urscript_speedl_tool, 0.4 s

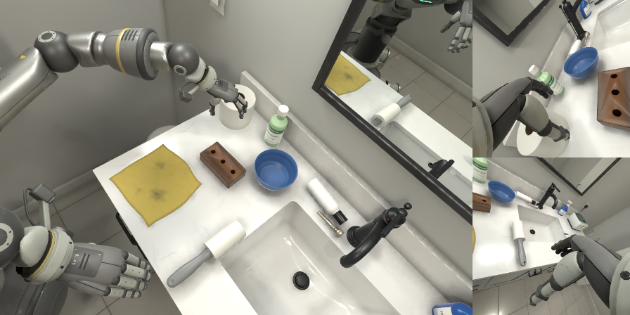R -146 510 83, 0 100 0, 99 0 -11, 81, tips 13 -10 103, 18 89 104, 3 90 105, -11 90 102, -24 88 86. L 40 618 523, 12 99 1, -99 12 5, 70, tips 13 2 104, 20 -81 105, 5 -82 105, -8 -34 54, -18 -33 49. Camera 743, 9 85 52, 99 -11 0

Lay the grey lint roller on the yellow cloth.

speedl(in_tool([0.000, 0.000, 0.000, 0.00, 0.00, 0.00]), a=5) # right
rq_move(0) # right
set_thumb([0.000, 0.000, 0.000]) # right
set_index([0.000, 0.000, 0.000]) # right
set_middle([0.000, 0.000, 0.000]) # right
set_ring([0.000, 0.000, 0.000]) # right
set_little([0.000, 0.000, 0.000]) # right
speedl(in_tool([0.227, -0.014, 0.015, -0.07, 0.05, 0.54]), a=5) # left
rq_move(27) # left
set_thumb([0.000, 0.000, 0.000]) # left
set_index([0.000, 0.000, 0.000]) # left
set_middle([0.000, 0.004, 0.000]) # left
set_ring([0.000, 0.000, 0.000]) # left
set_little([0.000, 0.000, 0.000]) # left
